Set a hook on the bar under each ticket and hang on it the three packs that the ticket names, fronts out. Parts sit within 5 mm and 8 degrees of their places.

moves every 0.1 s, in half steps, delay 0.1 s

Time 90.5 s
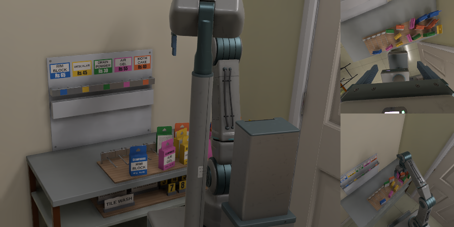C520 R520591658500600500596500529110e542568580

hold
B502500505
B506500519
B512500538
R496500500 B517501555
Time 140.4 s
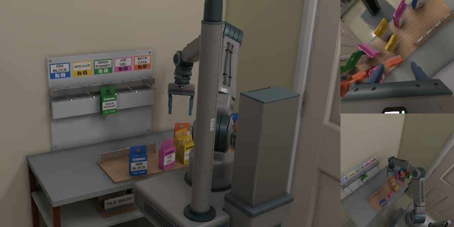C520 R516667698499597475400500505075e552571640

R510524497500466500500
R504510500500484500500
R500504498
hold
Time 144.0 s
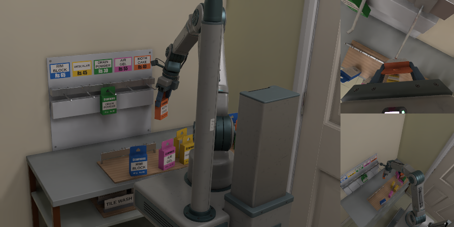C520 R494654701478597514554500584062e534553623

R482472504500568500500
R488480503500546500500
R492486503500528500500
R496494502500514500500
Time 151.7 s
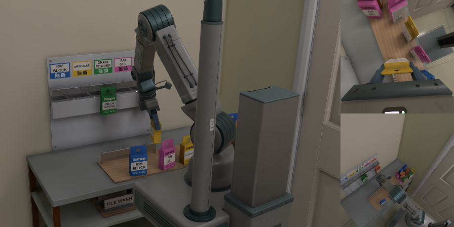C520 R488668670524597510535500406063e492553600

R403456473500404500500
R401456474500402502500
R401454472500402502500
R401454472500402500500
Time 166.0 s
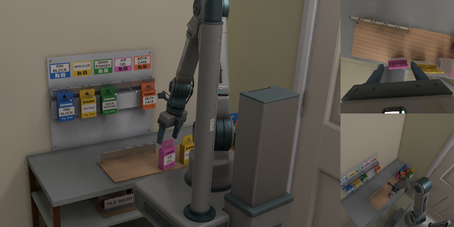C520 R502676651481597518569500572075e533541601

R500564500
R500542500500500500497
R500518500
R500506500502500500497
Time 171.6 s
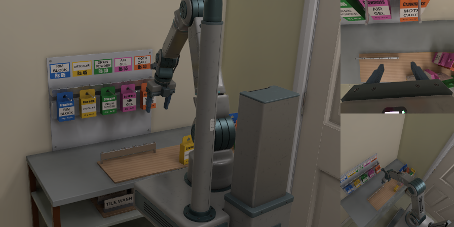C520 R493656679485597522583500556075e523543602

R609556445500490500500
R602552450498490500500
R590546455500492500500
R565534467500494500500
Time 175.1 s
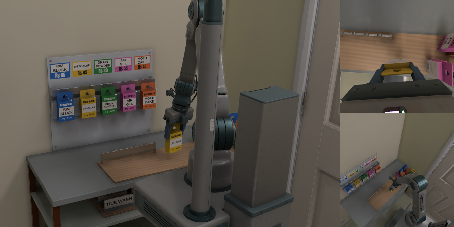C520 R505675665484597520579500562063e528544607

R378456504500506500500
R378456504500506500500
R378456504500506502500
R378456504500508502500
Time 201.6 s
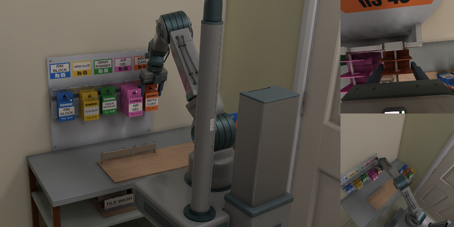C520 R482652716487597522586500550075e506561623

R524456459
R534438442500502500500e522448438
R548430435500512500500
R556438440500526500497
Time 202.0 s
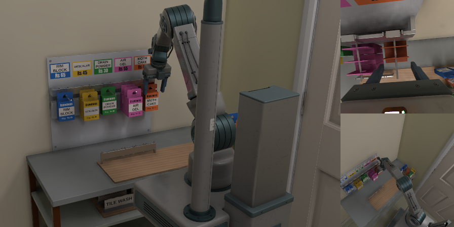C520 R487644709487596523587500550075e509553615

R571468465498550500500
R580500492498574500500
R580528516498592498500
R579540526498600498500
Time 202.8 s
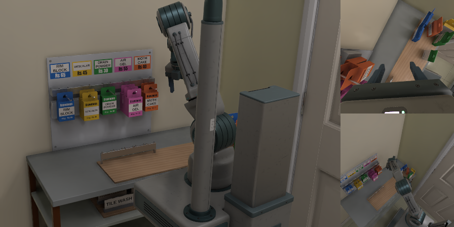C520 R517645707513597522586501449069e503555613

R577546529500600498500
R577548527500602500500
R573548527500602500500
R573546527502600500500
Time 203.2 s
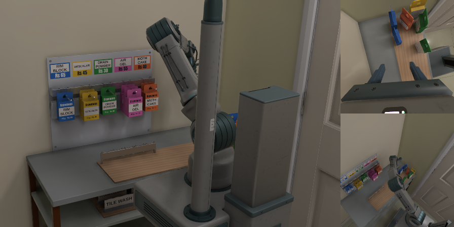C520 R533655713524597507529500404069e497570628

R571546527502600500500
R571546525500600500500
R565544524500592500500
R555538523500582500500
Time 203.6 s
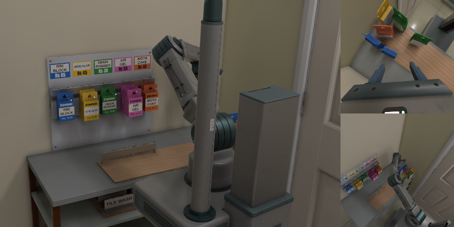C520 R548665719523597489458500409069e504588645

R538526516502560500500
R525516510502538500500
R511506505
R502502502500504500500
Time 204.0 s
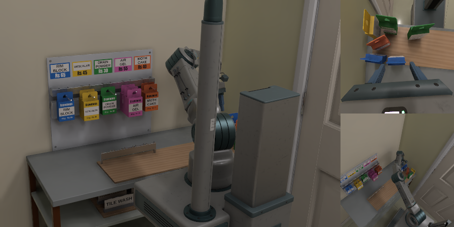C520 R557671722517597480423500437069e515599653

R500500500
hold
R502502500
R502516500
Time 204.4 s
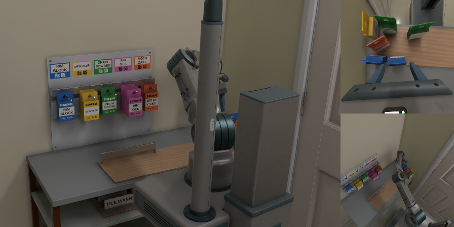C520 R557672722516597480421500438069e515600654

R502534502
R502558502e495534509
R502572500
R500562500
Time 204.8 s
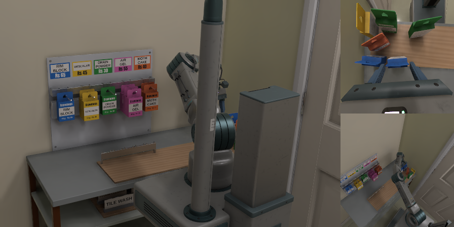C520 R558680722516597480421500438069e515603655

R500540500500502500497
R500518500
R500506500500500500497
hold
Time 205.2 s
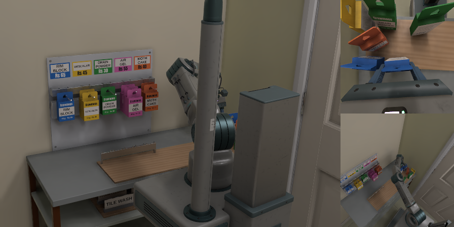C520 R558688722516597480421500439064e515609656

R500500500500500500497
hold
R500498500
R500486500
R500466500500498500500
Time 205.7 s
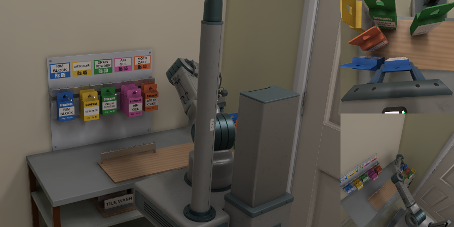C520 R558688723516597480421500439063e515609656

R498436498500488500500
R496410496500474500500
R481392490500454500500
R462388482500438500500
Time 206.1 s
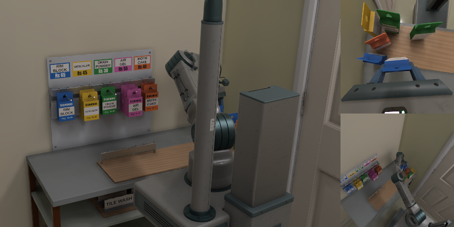C520 R557673722519597482430500429063e514601654

R435404468500428500500e429408431
R413426456500426500500e419412418
R398454448500428500500
R390470445500432500500
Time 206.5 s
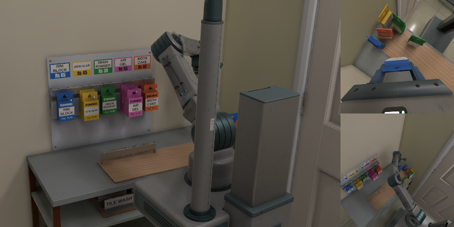C520 R542655715525597494474501404063e501582640

R388484443498436500500
R384490443498440500500
R384494443500440500500
R384492441500440500500
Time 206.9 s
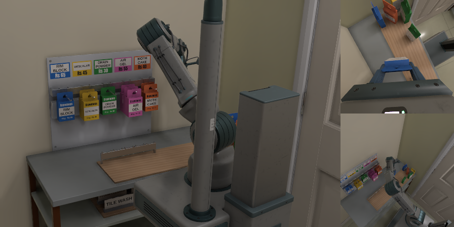C520 R519652703525597505519500402063e489568620

R384492441500440500500
R384492443500440500500
R382494443500440500500
R384494441498440500500e495476434
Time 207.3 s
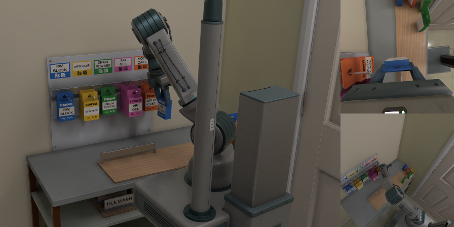C520 R495650691521597516560501420063e486558603

R382494441498440500500e498480442
R382492441500440500500
R382492441500440500500
R382492441500440500500
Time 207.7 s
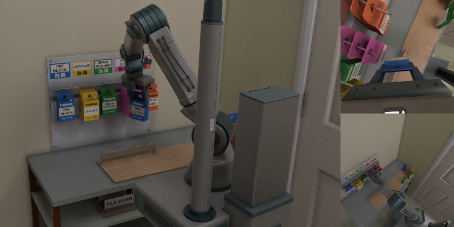C520 R470649678512597523588500453063e486553590

R382492441500440500500
R382492441500440500500
R381492439498440502500
R381494439498440502500
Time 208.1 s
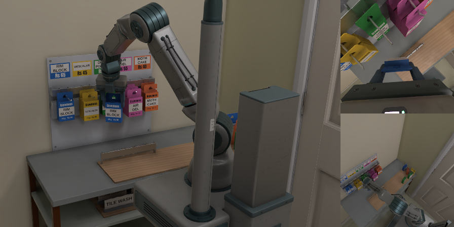C520 R445647665502597526600500495063e486551584

R382494443500440500500
R387494451500444500500
R400498468500452500500
R420502486500462502500
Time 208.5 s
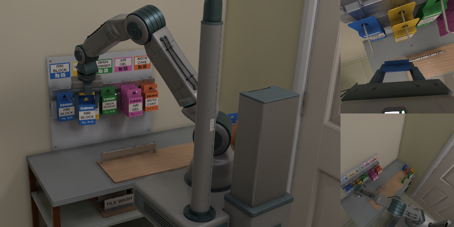C520 R421646654491597524593500536063e484553582

R448504501500476502500
R471504511500488502500
R489502509500494500500
R496500504
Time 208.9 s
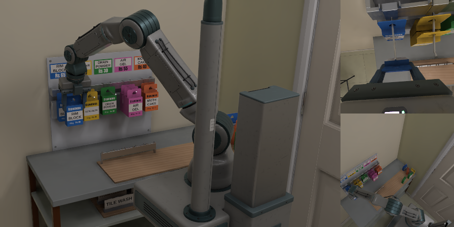C520 R411647654487597522587500550063e480557585

hold
hold
R497504510e490508501
R490508521
R485512528
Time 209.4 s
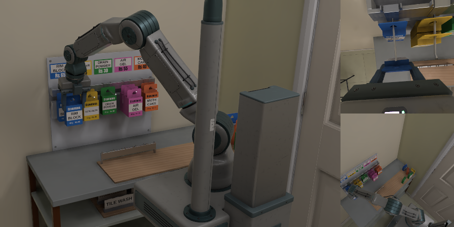C520 R411647655487597522586500550063e479558586

R483512532
R481510536
R478508538
R477504536
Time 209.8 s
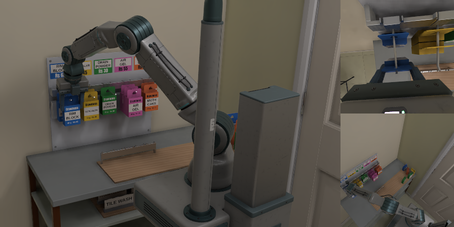C520 R407650661487597522586500550063e474563591

R481502532
R488502523
R493502515
R497502506
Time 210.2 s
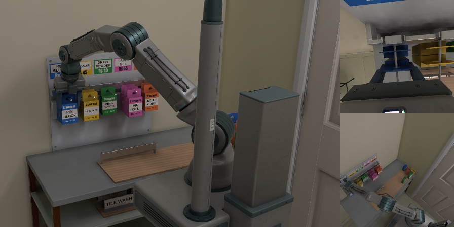C520 R403651668487597522586500550063e471568596

hold
hold
hold
R502500500500500500512
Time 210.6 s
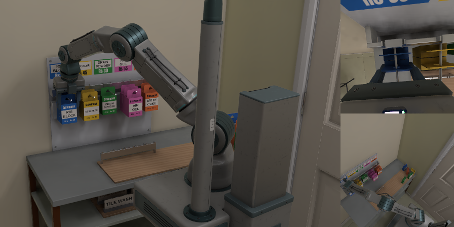C520 R402651669487597522586500550063e471569597

R502498498
R507494489
R514486477
R528474455
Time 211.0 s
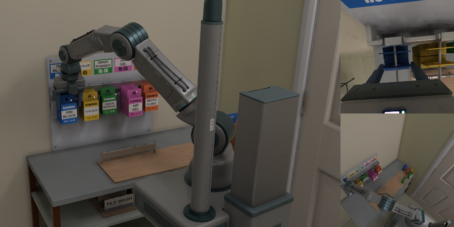C520 R403650667487597522586500550075e471568596

R544464437
R567458425
R587460427500498500500
R607474447
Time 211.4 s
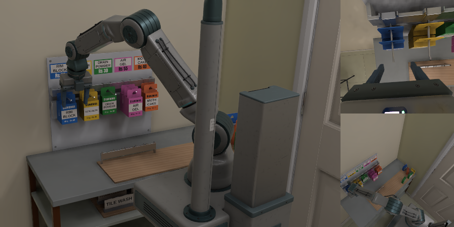C520 R414643654487597522586500551075e480556586

R620492470498496498500
R626508498498494498500
R624520518
R624526530500496498500
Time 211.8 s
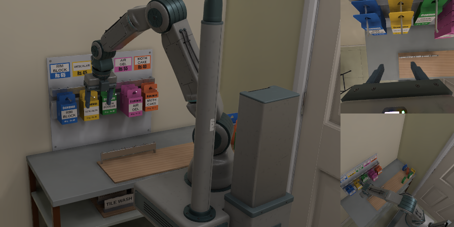C520 R439642650486597522584500553075e499544580

R620530534500494498500
R618530537500494500500
R618530537500496500500
R618530537500496500500
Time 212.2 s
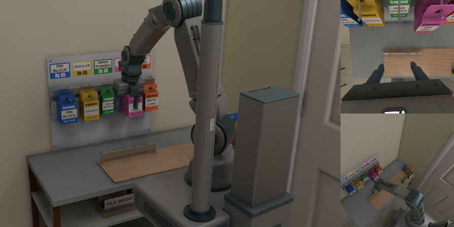C520 R464648657485597521582500557075e510540583

R618530537500494500500
R620530536500494498500
R620530536500494498500e519502530
R618530535500494500500
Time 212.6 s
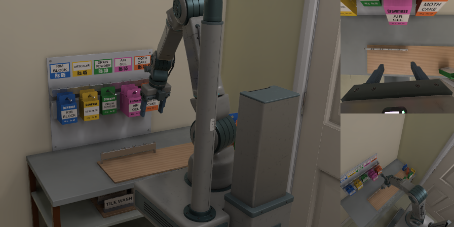C520 R489654665485597520580500560075e517539589

R618530537500494500500
R620530538
R618530537502494498500
R618530537502494498500
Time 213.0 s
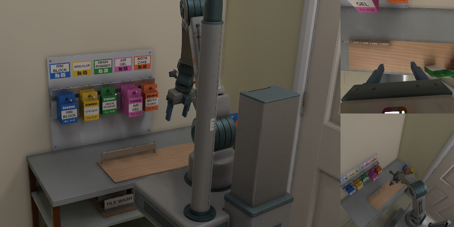C520 R514660673484597520578500562075e522541597

R618530537500494500500
R618530538500494500500
R616530537500494500500
R608526532502496500500
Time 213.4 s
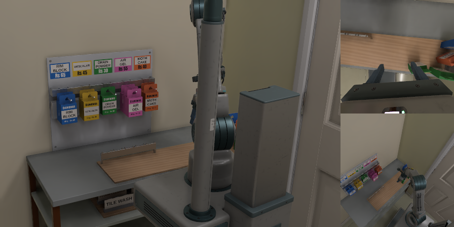C520 R538667681483597519575500566075e530545610

R595522527502496500500
R566516520
R542510514500498498500
R519504506e499508512
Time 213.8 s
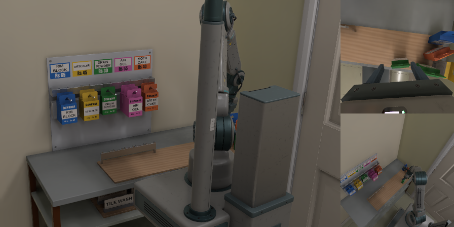C520 R555671686482597519574500568075e539550619

hold
hold
hold
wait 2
R498500500
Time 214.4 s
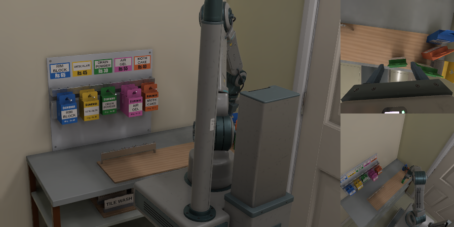C520 R557671687483597519573500568075e539551621

hold
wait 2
R500510498
R502522500
R502544500
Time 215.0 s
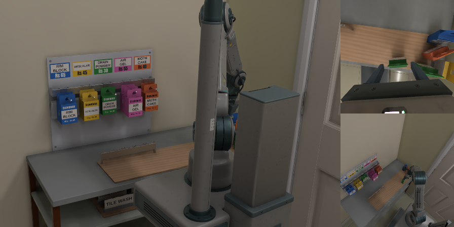C520 R557673687483597519573500568075e539552621

R500558500
R500562500
R500554500500500500497
R502540500500500500496
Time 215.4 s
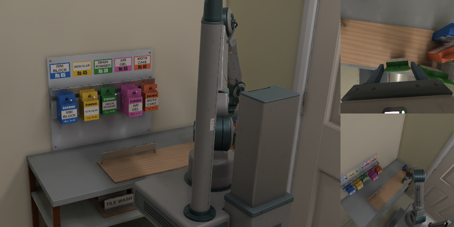C520 R557684687483597519573500568074e542556627

R502524500500500500497
R500510500
R500502498500500500497
R500500500
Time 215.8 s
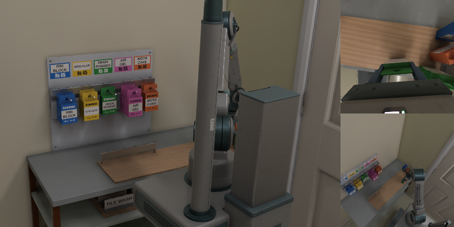C520 R557689687483597519573500568066e544560630

R500500500500500500497
hold
R500500500500500500497
hold
R498498500
R496488500
